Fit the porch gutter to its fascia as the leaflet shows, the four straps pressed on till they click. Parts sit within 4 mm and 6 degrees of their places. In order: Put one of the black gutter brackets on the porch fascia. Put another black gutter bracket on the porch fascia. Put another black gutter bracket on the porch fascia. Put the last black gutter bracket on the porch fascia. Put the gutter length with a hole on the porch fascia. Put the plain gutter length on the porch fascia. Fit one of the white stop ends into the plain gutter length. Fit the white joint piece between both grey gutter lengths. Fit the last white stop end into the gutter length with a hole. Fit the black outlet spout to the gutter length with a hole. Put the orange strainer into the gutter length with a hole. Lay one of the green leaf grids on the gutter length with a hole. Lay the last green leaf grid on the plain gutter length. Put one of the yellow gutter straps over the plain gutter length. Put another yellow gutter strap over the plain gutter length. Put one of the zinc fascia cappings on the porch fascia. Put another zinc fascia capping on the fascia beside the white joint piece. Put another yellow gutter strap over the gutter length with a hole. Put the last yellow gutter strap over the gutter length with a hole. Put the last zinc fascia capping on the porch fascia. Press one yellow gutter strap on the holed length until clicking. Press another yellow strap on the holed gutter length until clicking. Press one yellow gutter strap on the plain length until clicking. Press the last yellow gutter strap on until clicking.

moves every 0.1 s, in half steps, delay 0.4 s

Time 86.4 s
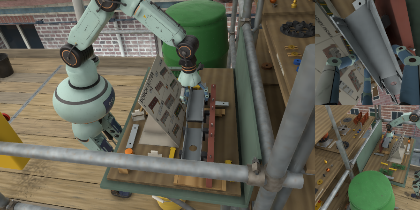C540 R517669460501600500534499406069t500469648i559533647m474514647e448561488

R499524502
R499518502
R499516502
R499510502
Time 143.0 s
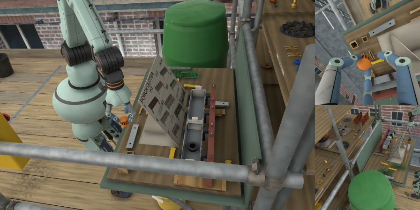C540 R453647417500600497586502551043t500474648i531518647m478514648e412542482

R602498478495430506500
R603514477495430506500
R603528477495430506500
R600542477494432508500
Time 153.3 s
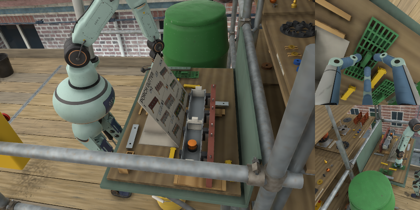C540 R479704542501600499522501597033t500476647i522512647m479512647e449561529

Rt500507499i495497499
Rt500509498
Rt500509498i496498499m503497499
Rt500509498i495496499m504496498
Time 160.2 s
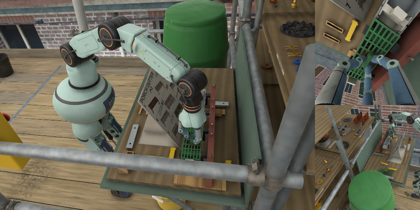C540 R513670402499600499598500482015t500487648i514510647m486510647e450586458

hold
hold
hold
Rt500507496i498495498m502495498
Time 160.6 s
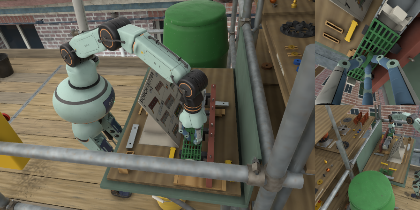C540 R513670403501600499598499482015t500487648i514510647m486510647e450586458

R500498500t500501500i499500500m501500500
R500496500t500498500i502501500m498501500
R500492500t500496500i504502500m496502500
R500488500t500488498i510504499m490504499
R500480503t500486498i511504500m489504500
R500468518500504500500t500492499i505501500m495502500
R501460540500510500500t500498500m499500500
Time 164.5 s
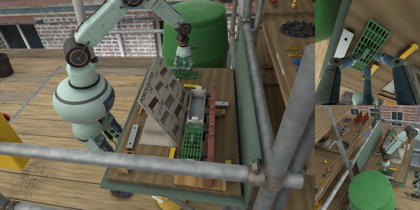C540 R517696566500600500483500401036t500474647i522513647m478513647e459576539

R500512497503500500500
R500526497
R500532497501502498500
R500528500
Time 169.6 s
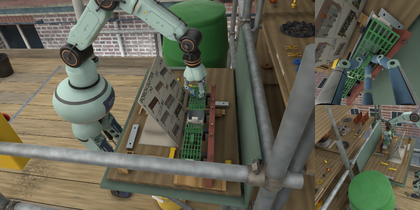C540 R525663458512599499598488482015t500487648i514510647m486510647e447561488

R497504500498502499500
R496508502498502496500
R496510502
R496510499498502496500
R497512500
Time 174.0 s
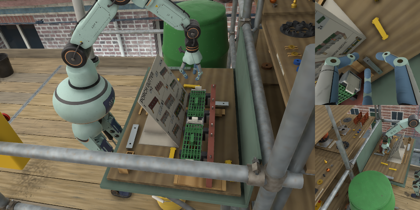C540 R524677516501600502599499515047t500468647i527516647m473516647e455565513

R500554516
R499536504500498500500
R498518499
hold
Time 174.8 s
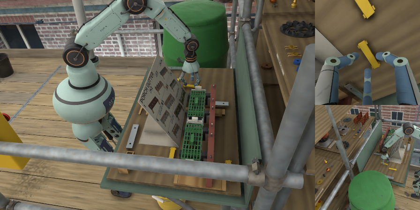C540 R524700533501600503597499525047t500468647i527516647m473516647e464576521

R504530501
R503528500
R500516500
hold
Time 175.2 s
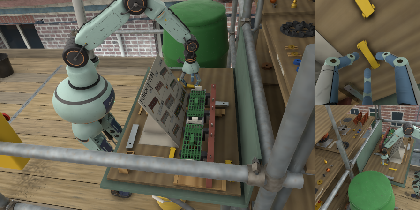C540 R525702533501600504597498525047t500468647i527516647m473516647e465578521

hold
R500500500
Rt500504501i497498501m503498501
hold
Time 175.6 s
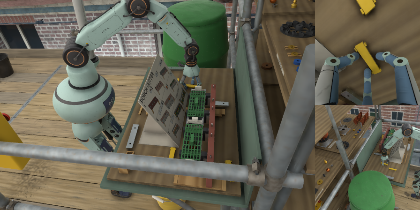C540 R525706533501600504597498525047t500468647i527516647m473516647e466581521

Rt500505501
Rt500506500i497498501m504497500
Rt500507499m505497499
Rt500505499i497498501m505497499
Rm504498499
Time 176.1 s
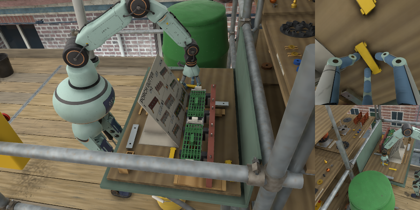C540 R525706533501600504597498525041t500472648i525514648m475514648e466581521

Ri497499501
Ri497498500
Ri496498500
Ri495497499
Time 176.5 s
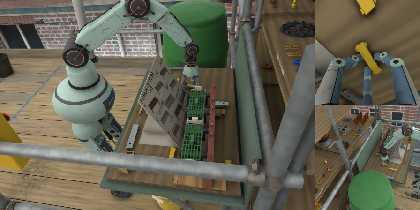C540 R525706533501600504597498525030t500479647i522513649m480511647e466581521

Ri495497499m501499500
Rm502499500
R500498500m504499500
R500488500t500501499m505500499
R501476498t500502499m506501499
R501454493m505501498
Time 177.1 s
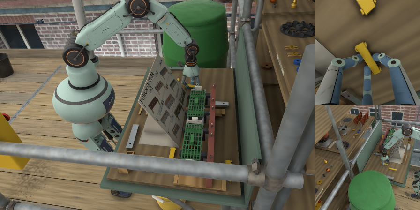C540 R525706533501600504597498525028t500479647i519511649m480510647e466581521

R501434480t500502499m504501498
R502422454500498500500
R501418430
R500418422502496501500
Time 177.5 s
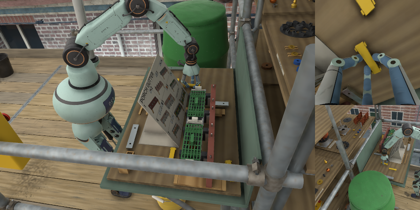C540 R525702532501600504597498525027t500479646i520511650m483511647e464577520

R502418420
R503424419500498500500
R502428413500496500500
R503440406
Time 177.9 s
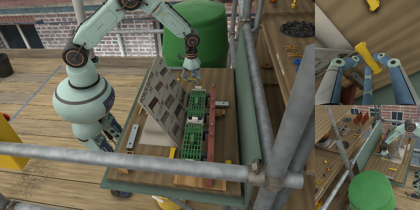C540 R525685521502600504597497526026t500479646i520511650m483511646e457567513

R504454399500496500500
R503472393500496500500
R502484392500496500500
R501494399500496500500
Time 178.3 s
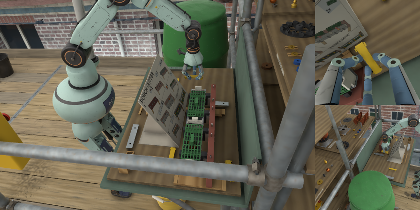C540 R525669503502600505596497529026t500479646i520511650m483511646e451561504

R500502419500496500500
R501514452
R501520480
hold
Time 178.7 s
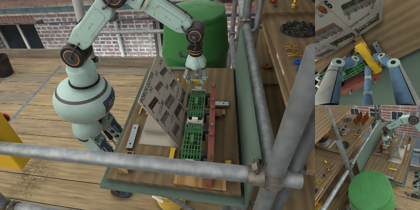C540 R526663480502600506595497532026t500479646i520511650m483511646e451562494

R500504500
hold
hold
R502508501502504501500
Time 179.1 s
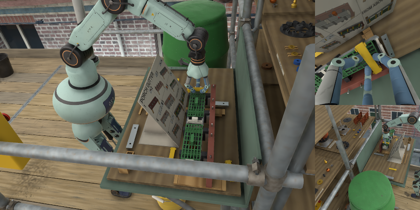C540 R526666471501600506594497533026t500479646i520511650m483511646e452564491

R503514500504508501500
R503518500
R501516498502502501500
R500510500
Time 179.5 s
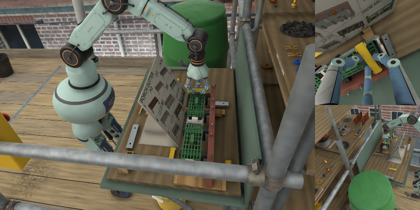C540 R526667471501600506595497532026t500479646i520511650m483511646e452565491

hold
hold
hold
Rt500500501i498499499m499500500
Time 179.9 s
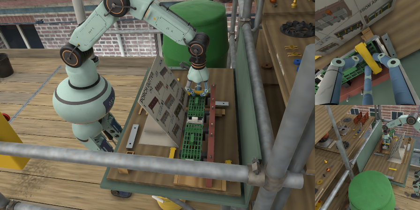C540 R526670471501600508596497529026t500479646i520511650m483511646e454567490

R500498500t500501500i499500500m501500500
R500494500t500498500i502501500m498501500
R500492500t500496500i504502500m497502500
R500488500t500488500i512507498m490506500
R500480503t500490500i508505497m492504500
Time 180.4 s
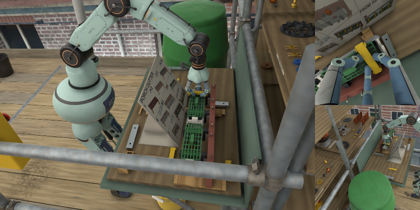C540 R526670471501600508596497529028t500479647i521511650m482511646e454567490

R494460516t500495500i504503497
R487442534t500499500i499500498
R476440563498498499500
R467448590
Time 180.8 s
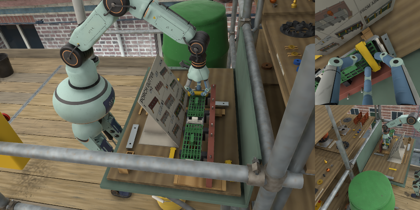C540 R526667471501600508596497529045t500470647i529516648m476515646e453566490

R462452601499496502500i499500500
R462452604499496502500
R461460606499496502500
R460470607
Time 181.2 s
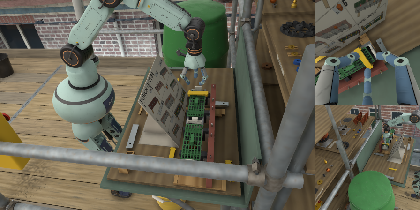C540 R522655484502600507595496530047t500469647i528516647m474516646e445556498

R460482607500496500500
R458492609500496500500
R458504609499496502500
R460514610499496502500
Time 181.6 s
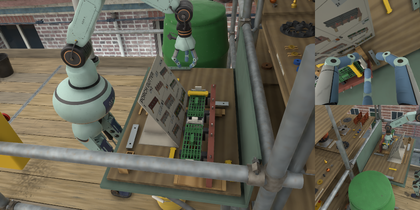C540 R513647507501600505595497533047t500469647i527516647m474516646e435547508

R460524610
R461532603502496501500
R465548588502496501500
R475566568500498500500
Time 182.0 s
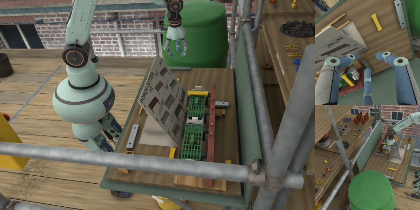C540 R504647531501600504593498536046t500469647i527516647m474516646e428544516

R484582541500498500500
R493586518
R497588503
R500588500
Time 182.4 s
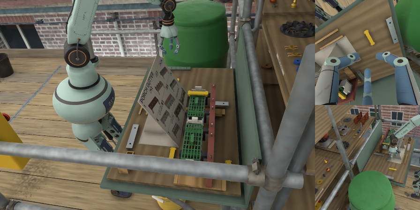C540 R497657550501600503593498537046t500469647i527516647m474516646e430545523

R498588499
R500586500
R500584500
R500580500
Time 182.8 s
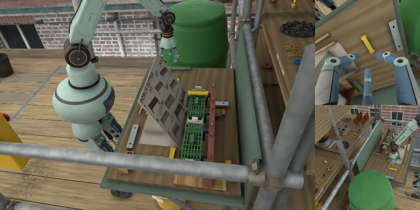C540 R496677552500600503592499538046t500469647i527516647m474516646e440552528

R498558499
R498536499
R500518500
hold
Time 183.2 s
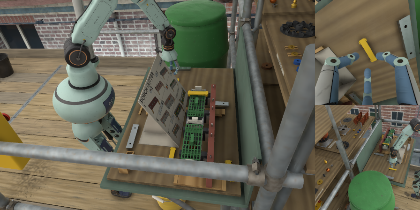C540 R496695553500600503592499538046t500469647i527516647m474516646e450562531

R500500500
hold
R500502500
R500512500
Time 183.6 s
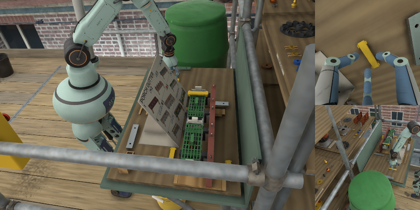C540 R496700552500600503592498538046t500469647i527516647m474516646e453565532

R503524500
R503530500
R500528500
R498516499
hold
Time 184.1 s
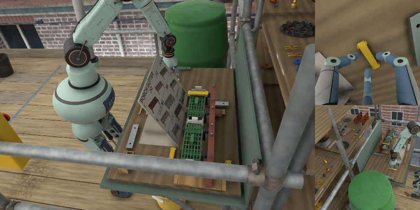C540 R496703552500600503592498538046t500469647i527516647m474516646e454567533

hold
R499500502
Rt500504501i497498501m502498501
hold
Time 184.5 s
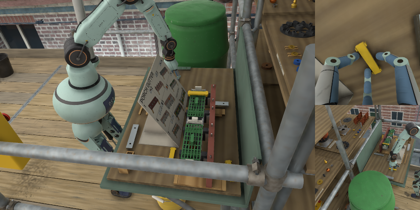C540 R496706552500600503592498538046t500469647i527516647m474516646e456569533

Rt500505501m502498501
Rt500506500i497498501m503498501
Rt500506499m504498500
Ri497498501m505497500
Ri497498501m505497499
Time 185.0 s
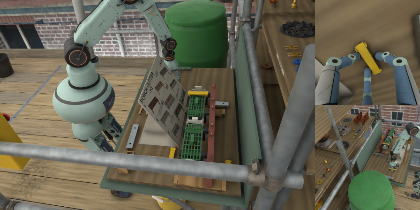C540 R496706552500600503592498538041t500472647i525515647m475515647e456569533

hold
Ri497498500
Ri496498500
Ri495498499
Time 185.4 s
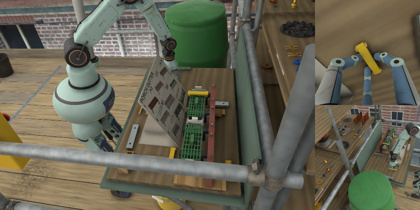C540 R496706552500600503592498538032t500478647i523513649m479512648e456569533

Rt500501500i495498499
Ri495498499m502500499
R500498500t500502500m503500499
R500488500m504501499
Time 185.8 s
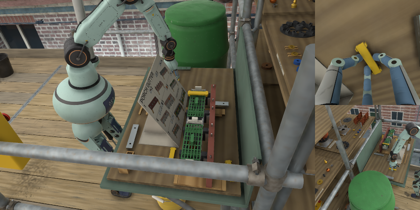C540 R496706552500600503592498538028t500478647i520511649m481510647e456569533

R500472500t500503499m505501498
R500446500
R501422498t500502499m505500498
R503400500
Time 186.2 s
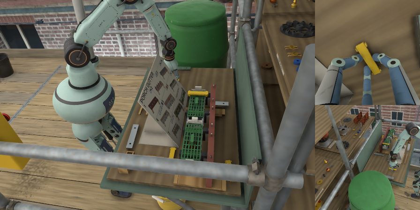C540 R496705552500600503592498538027t500479647i519511650m481510647e455569533

R502388501
R502380501
R503382497
R504384485
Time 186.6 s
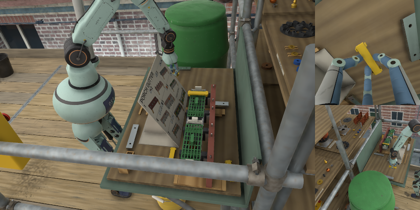C540 R496689552501600504592498538026t500480647i520512650m483511646e447559530

R507396467500502500500
R516420435
R522446406
R526468391502502501500
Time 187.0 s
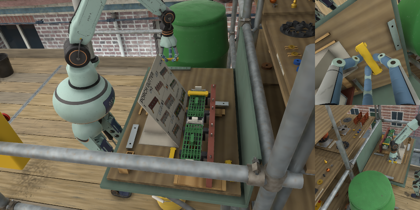C540 R496664551501600504592498538026t500480646i520512650m483511646e433547525

R526476388
R526482386
R526486386
R527492384500502500500
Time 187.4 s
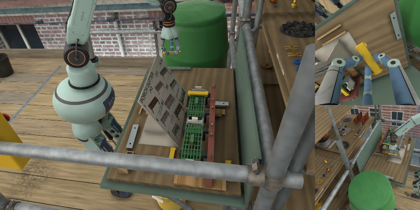C540 R500650533501600505593497537026t500480646i520512650m483511646e427543516

R527498384
R524506384
R524512384500502500500
R526520386
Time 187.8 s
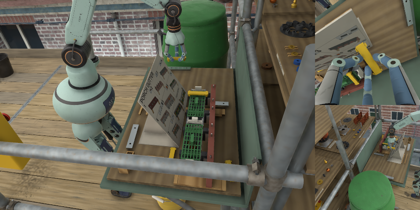C540 R506647508501600506593497536026t500480646i520512650m483511646e429544508

R524526387498502499500
R526532388498502499500
R524536390
R523538392
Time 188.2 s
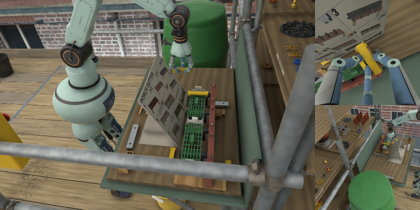C540 R511649483501600507594497535026t500480646i520512650m483511646e436549499

R525540393500502500500
R521538403
R517538420498502499500
R510534454
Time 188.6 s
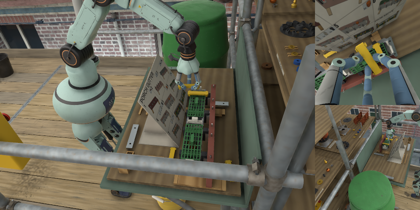C540 R516656458501600506594497534026t500480646i520512650m483511646e444558487

R504526483
R501514496
hold
hold
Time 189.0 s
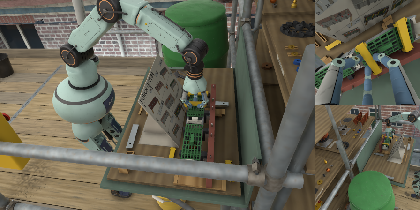C540 R520664441501600507594497533026t500480646i520512650m483511646e450569477

hold
R500504503502502501500
R500508503505504504500
R502512501505504504500
R502514501503504503500
